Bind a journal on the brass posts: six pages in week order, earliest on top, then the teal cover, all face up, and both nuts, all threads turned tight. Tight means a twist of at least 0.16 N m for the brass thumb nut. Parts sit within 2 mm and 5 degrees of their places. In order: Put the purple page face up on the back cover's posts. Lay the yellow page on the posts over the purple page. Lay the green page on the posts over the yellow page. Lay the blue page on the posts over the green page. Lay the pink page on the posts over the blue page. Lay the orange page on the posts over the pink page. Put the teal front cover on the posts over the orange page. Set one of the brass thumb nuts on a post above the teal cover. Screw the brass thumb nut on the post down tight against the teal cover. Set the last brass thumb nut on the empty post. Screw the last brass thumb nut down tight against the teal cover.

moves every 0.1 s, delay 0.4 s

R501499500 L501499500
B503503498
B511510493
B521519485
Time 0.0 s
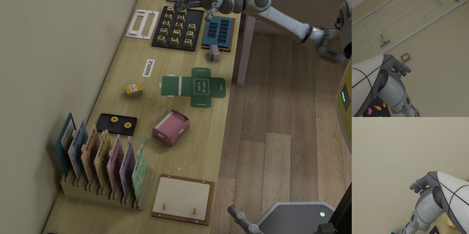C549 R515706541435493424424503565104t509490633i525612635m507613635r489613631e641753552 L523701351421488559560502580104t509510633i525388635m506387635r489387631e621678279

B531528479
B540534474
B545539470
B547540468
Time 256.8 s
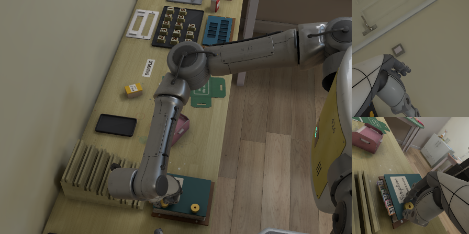C549 R494782414500600500586500551014t516534634i527562635m506567635r489547560e512698467 L483701339433488573573502568104t509510633i525388635m506387635r489387631e567677251

Rt499494500i500510500m500507500r500498503
Rt499493500i500513500m500508500r500497507
Rt499493500i499512500m499507500r500497507
Rt499495500i498504500m499505500r500499506
Rt500500501i498499500r500499504
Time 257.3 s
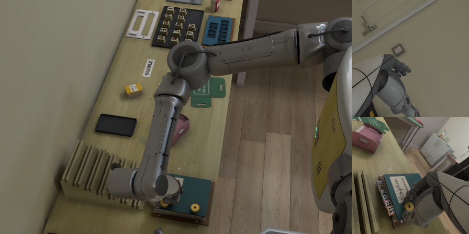C549 R494782414500600500586500550020t515531634i527564635m507570635r489547560e512698467 L483701339433488573573502568104t509510633i525388635m506387635r489387631e567677251

R501498501500498501500t500502501i499498501r500500503
R501496501500490501500i499498501m500500501r500500502
R501494501500479500500t500502500i500499501m500497501
R502494500500467500500i500499500m500496500
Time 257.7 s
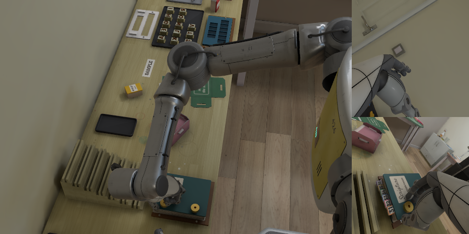C549 R494782414500600500586500550037t514524634i526576635m507577635r489544568e512698467 L483701339433488573573502568104t509510633i525388635m506387635r489387631e567678251

R502495500500458501500e497488488
R502496500500457500500e496482488
R502496500500462500500m500499500e495475487
R502502501500469500500e497482491
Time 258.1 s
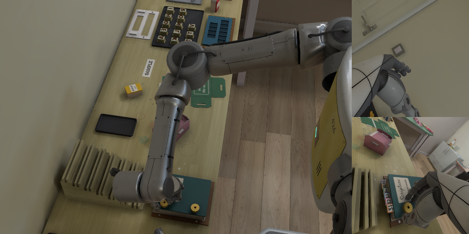C549 R494780414500600500574500567033t515526635i525574636m506577636r489544571e511697466 L483701339433488573573502568104t509510633i525388635m506387635r489387631e567678251

R501506501500476501500
R501505501500486501500
R501501501500495500500
hold
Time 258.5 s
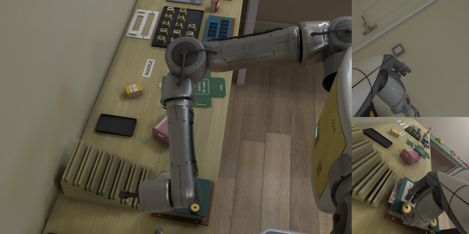C549 R494779413500600500524500597031t515527634i525574636m506575635r489544571e510689461 L483701339433488573573502568104t509510633i525388635m506387635r489387631e567678251

hold
R502501500t500502500i500498500m500498500
R502503500t501506500i500494500m500495500
Rm500495500
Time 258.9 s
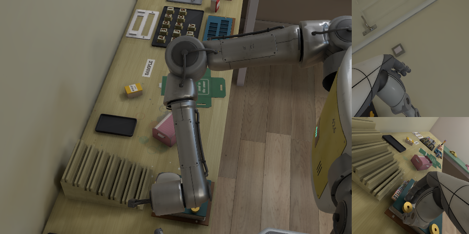C549 R494781413500600500506500600031t515527634i525574636m506574635r489544571e509687460 L483701339433488573574502568104t509510633i525388635m506387635r489387631e567678251

Rt501505500i500494500m500495500
Rt500502500i500493500m500495500
Rt500500499i500493500m500495500
Ri500492499m500495500
